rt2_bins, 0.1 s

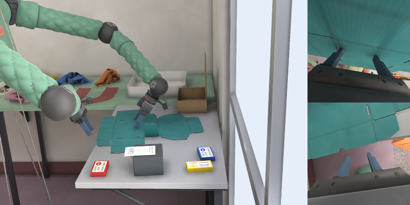R 487 -8 23, 42 1 -91, 2 -100 0, 50. L 698 97 18, -56 -1 -83, 2 -100 0, 90. Base. Camera 861 -1735 736, -4 95 -32, 100 2 -5

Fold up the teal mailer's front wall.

0 133 126 121 128 128 132 140 128 128 128 128 128 128 46 128 128 128
